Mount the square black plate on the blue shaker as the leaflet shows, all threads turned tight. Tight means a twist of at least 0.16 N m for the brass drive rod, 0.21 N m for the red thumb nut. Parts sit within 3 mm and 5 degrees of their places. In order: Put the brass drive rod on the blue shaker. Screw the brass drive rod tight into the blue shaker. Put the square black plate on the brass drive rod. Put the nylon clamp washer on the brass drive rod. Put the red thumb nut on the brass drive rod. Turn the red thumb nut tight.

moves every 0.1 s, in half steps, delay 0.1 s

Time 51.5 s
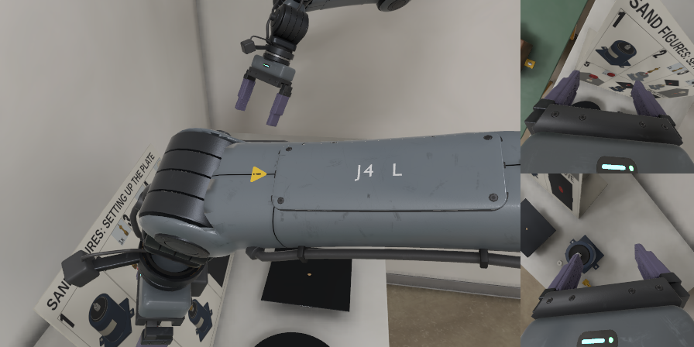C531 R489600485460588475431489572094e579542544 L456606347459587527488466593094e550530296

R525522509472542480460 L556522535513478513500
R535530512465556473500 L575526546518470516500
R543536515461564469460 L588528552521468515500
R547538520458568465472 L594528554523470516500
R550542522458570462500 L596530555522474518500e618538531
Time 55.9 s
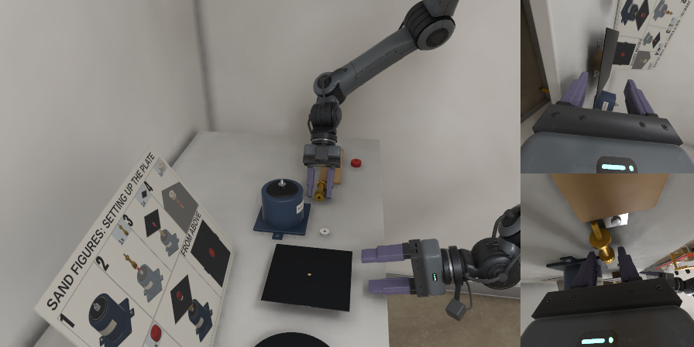C531 R528657482485575436598500478031e597561523 L540645402405524521476403505066e622556357

hold
hold
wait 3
R500488500
R498476499501496503500e515498502
R497458498502484515500e523494509
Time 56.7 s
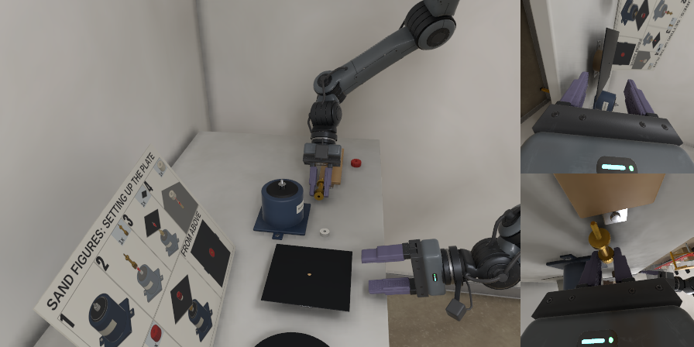C531 R528655482485575436598501478025e598561524 L540645402405524521476403505066e622556357

R492442495505472529500
R485436491509458543500
R481436486510446556500
R476436482512440564500
R473440483515438566500
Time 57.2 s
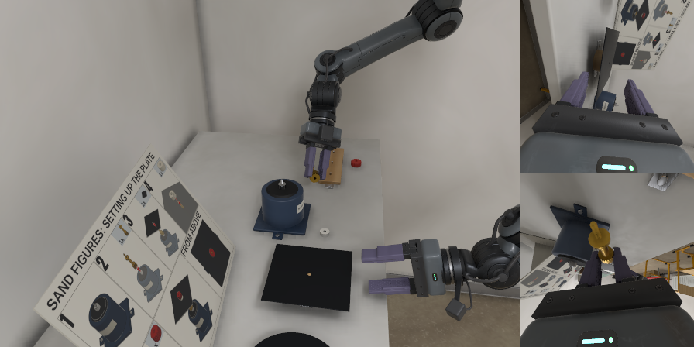C531 R524639480481574436591538517025e604558530 L540645402405524521476403505066e622556357

R471446482517440567500
R470452479518440565500
R470460479520440567500
R469466478522440568500e490490513
R470472479523442566500e488494509
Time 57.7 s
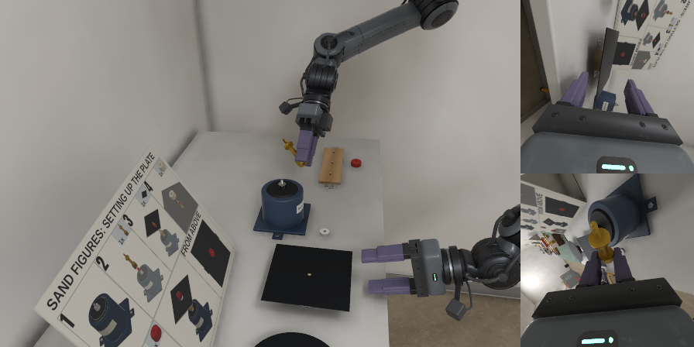C531 R516626474472571435527571565025e603552537 L540645402405524521476403505066e622556357

R470478479525442565500e485494509
R469486481526442568500
R472494480527442566500
R476504482529444567500
R476512485530446566500
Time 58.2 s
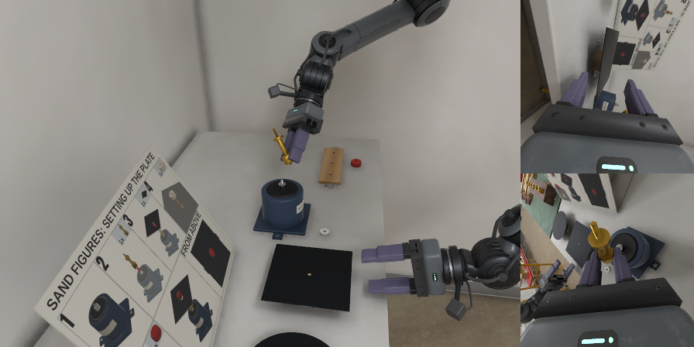C531 R508622468465567435447543573025e598551539 L540645402405524521476403505066e622556357

R483524489526454556500
R486528492520466543500
R493526496514480527500
R497520498506490513500
hold
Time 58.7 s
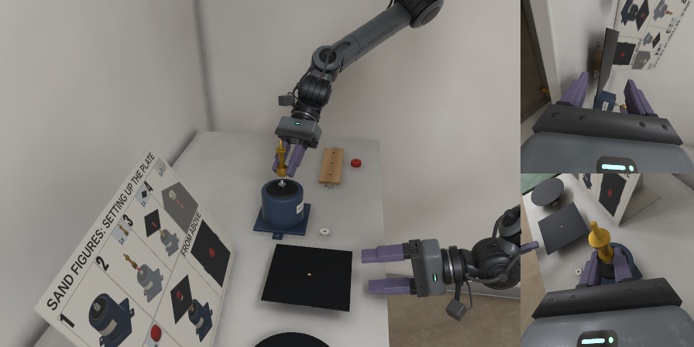C531 R504628466460564435416501554025e595551539 L540645402405524521476403505066e622556357

R497502501
R499500502500500500500
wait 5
R500500500
R498502499
R498506499
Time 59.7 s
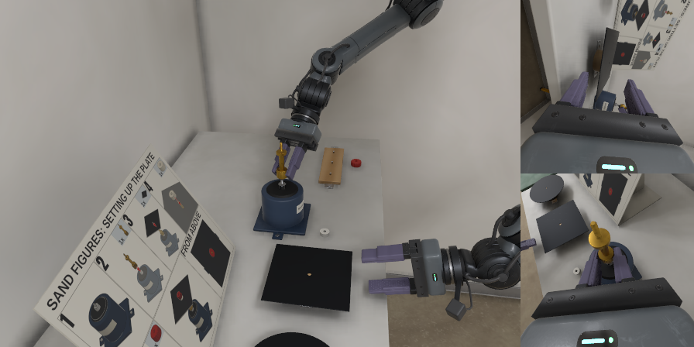C531 R504629466460564435415500553025e594551538 L540645402405524521476403505066e622556357

R500508500
R500510500
R500512500
R500510500
R500508500
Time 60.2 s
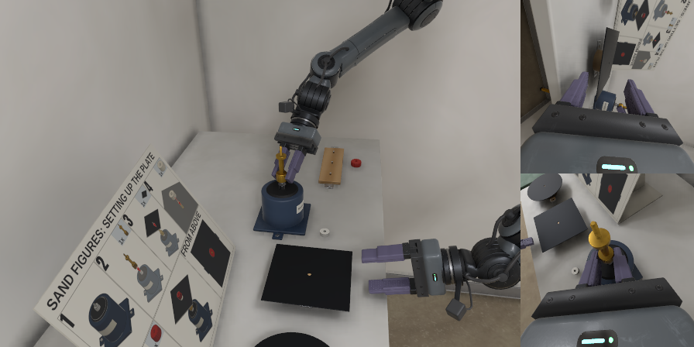C531 R503632466460564435415501553025e593552537 L540645402405524521476403505066e622556357

R500508500
R500506500
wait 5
R500500500500500500500
hold
hold
hold
R500500500500500500514 L500500500500500500464
hold
hold
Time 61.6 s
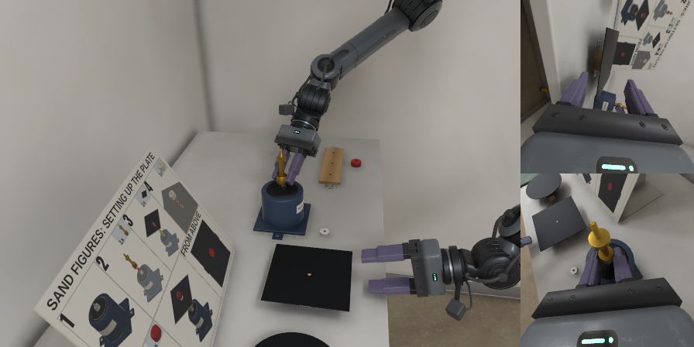C531 R503633466460564435415500553025e593553537 L540645402405524521476403505066e622556357

hold
hold
hold
hold
hold
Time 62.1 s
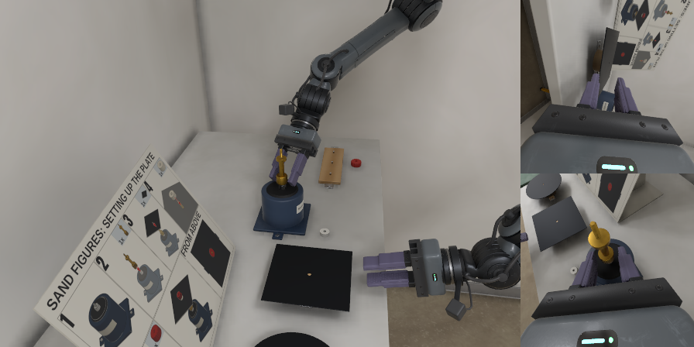C531 R503633466459564435415500553039e593553537 L540645402405524521476403505030e622556357

R500500500507500497500
R502502501523500486500
R502502501534500479500
R499498502538500477500
R502498501538494477500
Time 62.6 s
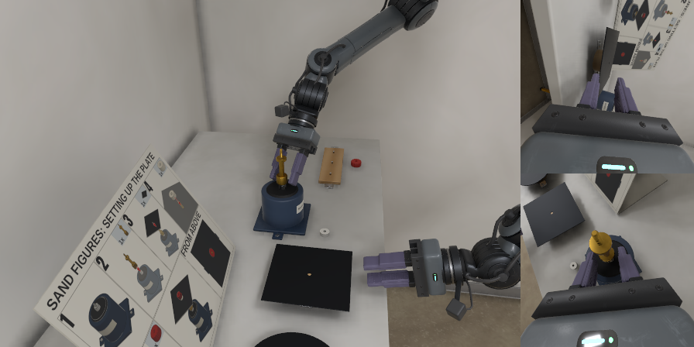C531 R504633466466576445415500553039e589552537 L540645402405524521476403505030e622556357

R500496500540478478500
R500496500541464479500
R497496501544458482500
R500496500544458485500
R501496498545458488500e402476442
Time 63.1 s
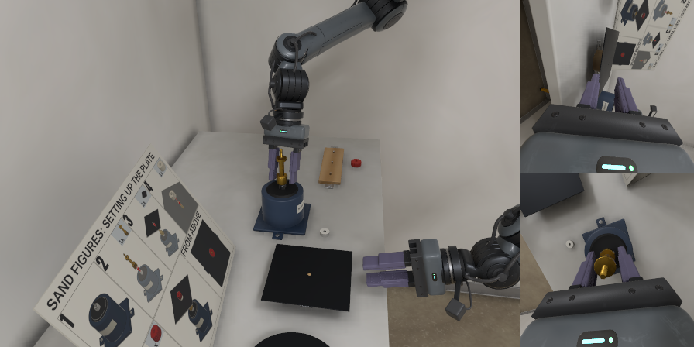C531 R504633466491596475405499532039e567550529 L539645402405524521476403505030e622556357

R500498500539464491500e413468451
R498498503522482495500
hold
hold
hold
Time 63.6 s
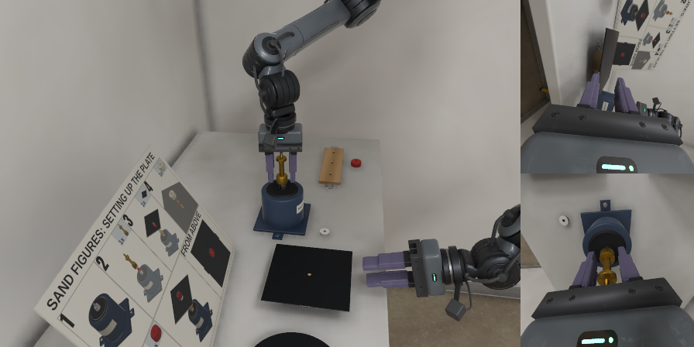C531 R504632466500600500400500509039e551545520 L540645402405524521476403505030e621556357

hold
hold
hold
R499500497e494494501
R498500496500498500461e489490503
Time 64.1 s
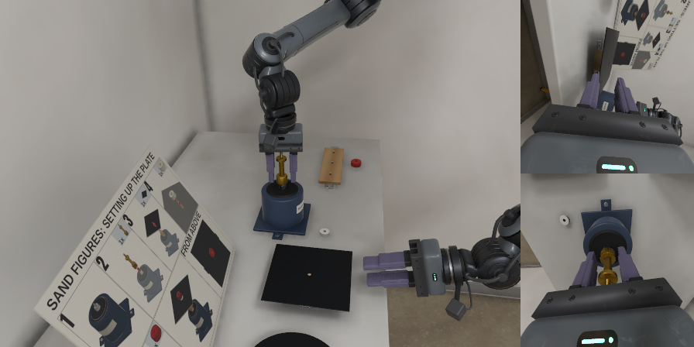C531 R504632466500600500400500509039e551545520 L540645402405524521476403505030e621556357

hold
hold
R500500500
hold
hold
